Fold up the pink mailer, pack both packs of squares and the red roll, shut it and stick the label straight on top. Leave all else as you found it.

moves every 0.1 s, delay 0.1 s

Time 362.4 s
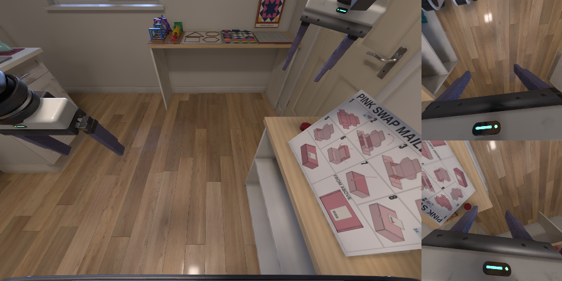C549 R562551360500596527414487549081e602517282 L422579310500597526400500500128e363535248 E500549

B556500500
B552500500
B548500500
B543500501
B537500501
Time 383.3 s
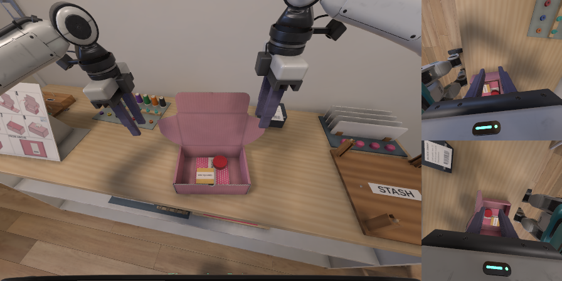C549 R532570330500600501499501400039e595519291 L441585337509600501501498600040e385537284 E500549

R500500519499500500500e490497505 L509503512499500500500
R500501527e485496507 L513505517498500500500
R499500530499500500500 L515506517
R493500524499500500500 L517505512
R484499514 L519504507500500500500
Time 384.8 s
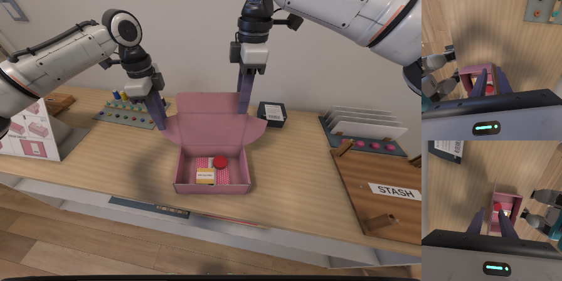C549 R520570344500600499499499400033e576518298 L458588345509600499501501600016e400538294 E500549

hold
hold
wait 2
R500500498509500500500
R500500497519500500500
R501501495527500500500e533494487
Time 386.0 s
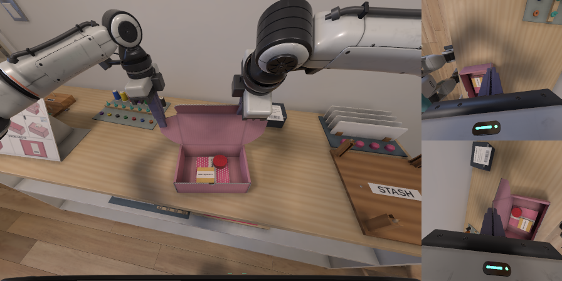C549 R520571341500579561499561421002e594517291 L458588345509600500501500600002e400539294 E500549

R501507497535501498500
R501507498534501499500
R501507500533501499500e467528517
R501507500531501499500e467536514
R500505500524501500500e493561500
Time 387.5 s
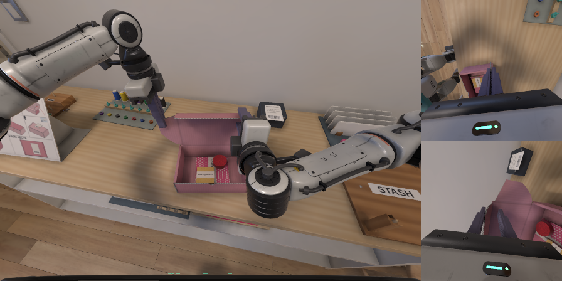C549 R520574340502532595500595468036e591547294 L457589345508600500501500600002e400539294 E500549

R520496502469500501500e523475489
R529497502470500501500
R529504503468499502500
R522511505464498504500
R517515506462498505500
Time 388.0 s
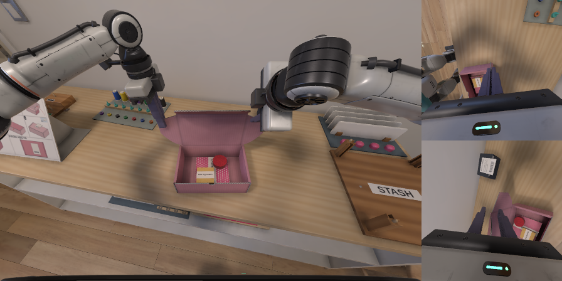C549 R531572341501579561499561421036e603536288 L457589345508600499501501600002e400539294 E500549

R515514505462498505500
R512515504468499504500
R509518503477499503500
R506524501487500501500
R503527500496500500464
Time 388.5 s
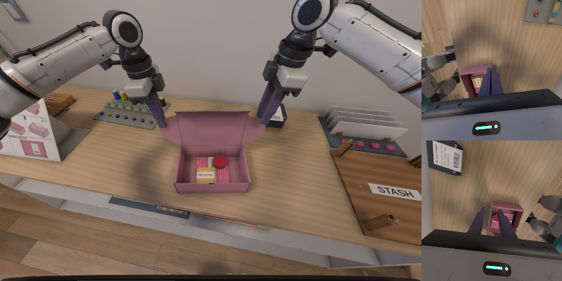C549 R539581344491600503499503400036e596537292 L457589345508600499501501600002e400539294 E500549

R501520500
R501508500
hold
R500500500
hold
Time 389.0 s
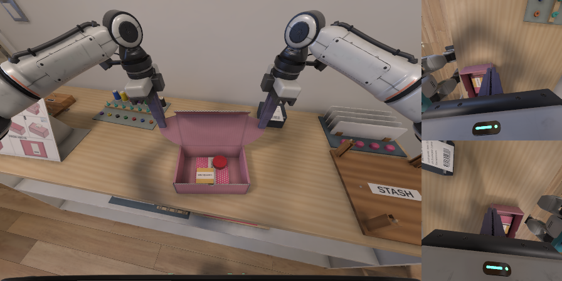C549 R539589344491600499499499400001e596540292 L457589345508600499501501600002e400539294 E500549

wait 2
R500500496500509500500 L500500496500491500500
R499500492500519500500 L501500492500482500500
R497500490500527500500 L502500490500474500500
R495500490499532500500 L504500490500468500500
R493500492499535500500e502498499 L506500491500464500500
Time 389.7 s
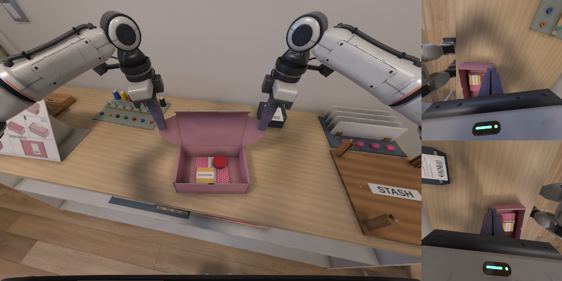C549 R539589341491600502474500403001e598541291 L458589342508600502477500597002e398539293 E500549

R491500493499536500500 L509500492500463500500
R489500495499537500500 L511500494500463500500e503497502
R487500497500537500500 L512500497500463500500
R485501498501537500500 L513501498502463499500
R484502499503537500500 L514502499504463499500
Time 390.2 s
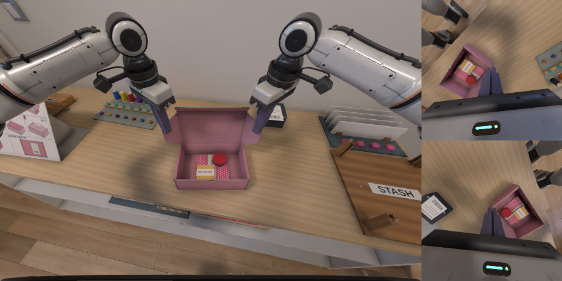C549 R534588338495600507420500441001e597541291 L462588338505600506421500561002e399539293 E500549

R484503500505535501500 L515503500506465499500
R485504501507532502500 L514504501507467498500
R487505500509527503500 L512506500510472497500
R489507499512521503500 L509507498513478497500
R493510497515514503500 L506510498516486497500
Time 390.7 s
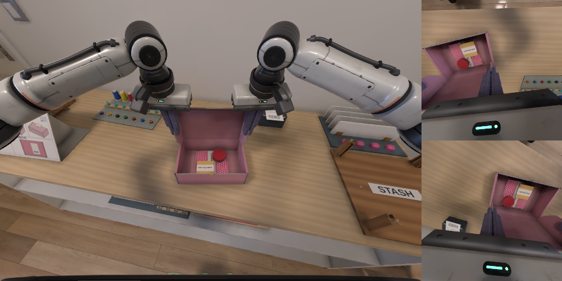C549 R526590338500598521400500499001e592543294 L469590338500598520400500503002e402541295 E500549

R496512497517507502500e511508493 L503512498518493498500
R498514497518503501500 L501514497519497499500
R499514497518501500500 L500515497519499500500
R500515497518500500500 L499515498519500500500
R500515499517500500500 L499515499518500500500
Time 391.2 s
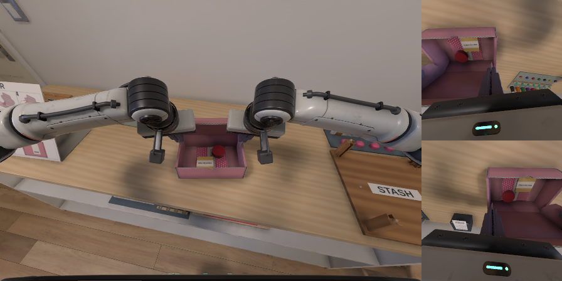C549 R524597336501584555401494512001e597551289 L471597336499584554401506490002e397549291 E500549

R500514500515500500500 L499514500516500500500e498513495
R500513500513500500500 L500513500514500500500e501511497
R500511500511500500500 L500511500512500500500
R500509499509500500500 L500509500509500500500
L500505500505500500500
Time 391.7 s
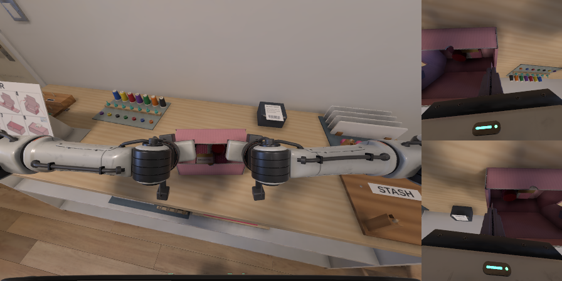C549 R524604336501567574401491509001e598557287 L471604336499568574401508491002e396555289 E500549

R499501500501500500500
hold
hold
R500500500500500500514
hold
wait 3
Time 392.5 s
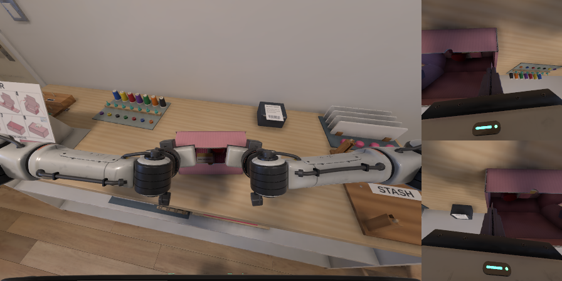C549 R524605335501564577401491509015e598559286 L471605335499565576401508492002e397556288 E500549

hold
hold
R501497497
R503494493
R503490488e503493501
R505487486
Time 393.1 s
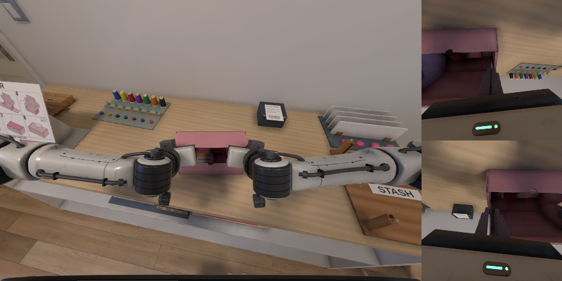C549 R525603333501564577401491509016e599559286 L471605335499565576401508492002e397556288 E500549

R518488492497499499500
R531490500493497497500
R532484505487492492500
R522475505481485488500
R510465500481476483500
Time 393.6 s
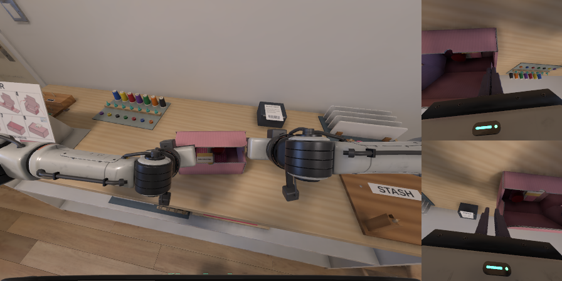C549 R536595332500574567400500500015e609549280 L471605336499565576401508492002e397556288 E500549

R501460494483468480500
R494464492485462478500
R488472494486459477500e483470515
R483484497489458479500e478478517
R479494499490459483500e479487516
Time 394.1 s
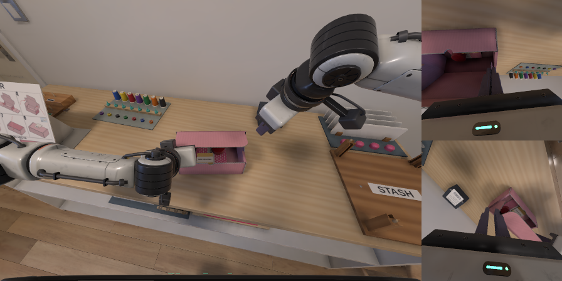C549 R534577329498591541427527437015e609530283 L471605335499565576401508492002e397557288 E500549

R477500501491460485500
R476500503492462486540
R474501505494468488540
R472502508496475491540
R473505510498486495540
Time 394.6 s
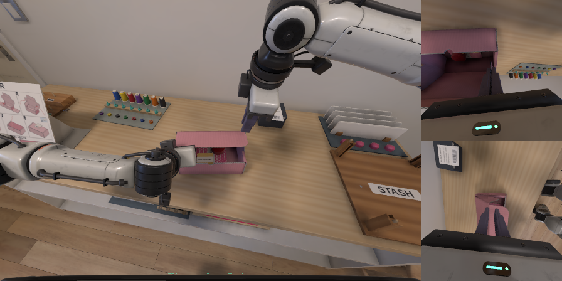C549 R521577331500597526491525404019e594525293 L471605335499565576401508492002e397557288 E500549

R476507510499495499540
R482511507500499500540
R489514503501500500539 L500500500500500499514
R495510501
hold
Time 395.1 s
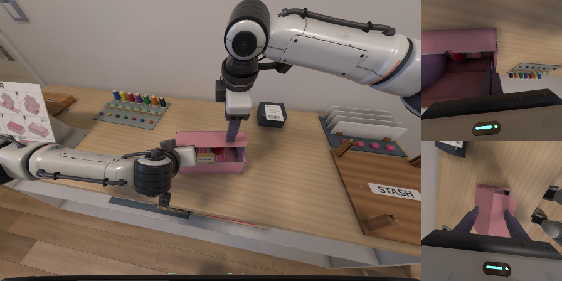C549 R511582335501597524500524403085e582527298 L471605335499565576401508492002e397557288 E500549

R499502498499500501500
hold
L500497497
L498493493
L497489488
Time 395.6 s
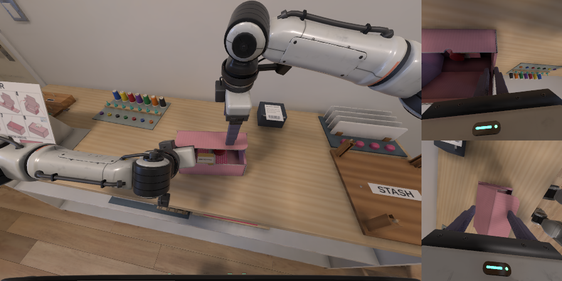C549 R511582334500597524500524403094e582527298 L471605334499564576401509492016e396557288 E500549

R501501500 L494487486
L481488492497501501500
R501501500 L469490501494502502500
R500506499 L469488509487505505500e468469482
R500509498 L476482516480507506500
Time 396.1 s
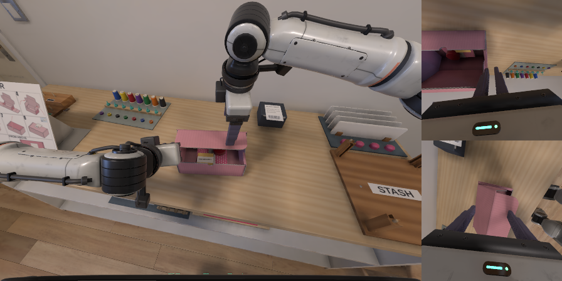C549 R511582334500597524500524403094e583527298 L461599331500569572400506494016e388552283 E500549

R500507498 L486478528476505504500
L494480539476502502500
L501486544478501500500
L506492543480501500500
L513501541483500500500
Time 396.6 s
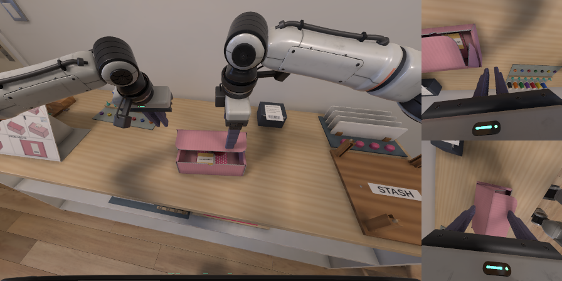C549 R511585334500597524500524403094e583529298 L456589350500593538400500500016e389537287 E500549

L521510540487500500540
L523516536490500500540
L522517531492500501540
L521518527493500501540
L523523518496499501540
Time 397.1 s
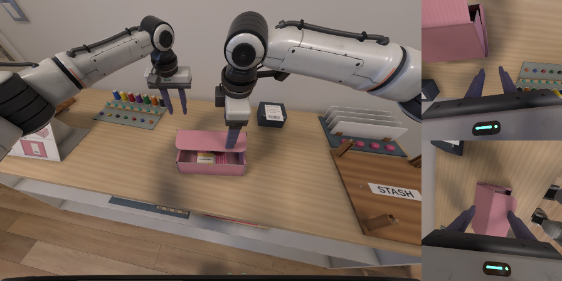C549 R511585334500597524500524403094e583529298 L469595371501599514400501501056e423536302 E500549

L526530508499499501540
L527535501500500501540
L526535498500500500538e523513500
L521532496501500500500
L515529493
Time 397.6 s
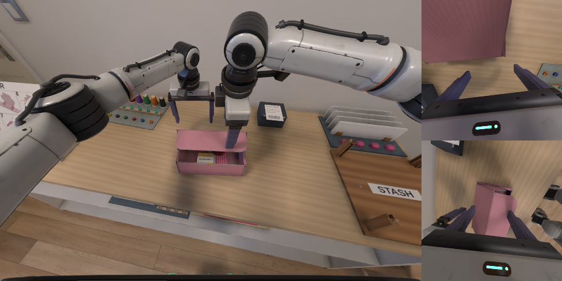C549 R511585334500597524500524403094e583529298 L481610372500599511400500500128e437541303 E500549

L509522489
L505515487
L502508491
hold
hold
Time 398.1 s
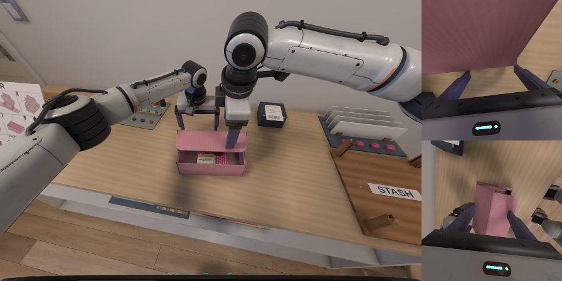C549 R511585334500597524500524403094e583529298 L485619367500599512400500501128e436547302 E500549

hold
R502510498
R503519495
R503523496 L500500500
R502522500498500500500e501508500
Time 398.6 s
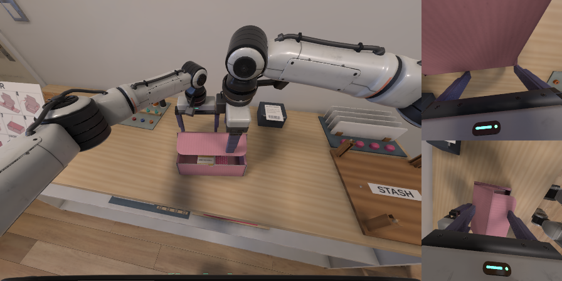C549 R512590332500597524500524403094e584531298 L485619367500599512400500500128e436547302 E500549

R501521504e498507501
R500519507498500500500e497508502
R500519509497500500500e495508502
R500517512496500500500e494507502
R499515514494500500500e490509503
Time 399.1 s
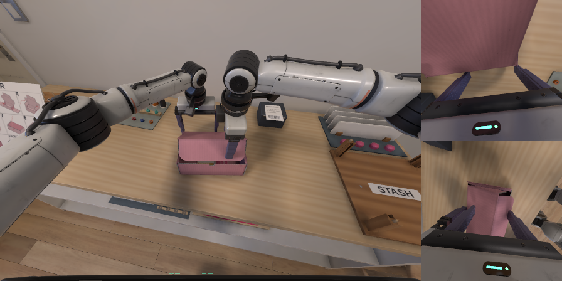C549 R512601336500599517499517401095e582536298 L485619367500599512400500500128e436547302 E500549

R500513515493500500500e489509503
R500513510495500500500e492507502
R500513505498500500500e496506501
R500513501499500500500e499506500
R500512499499500500500
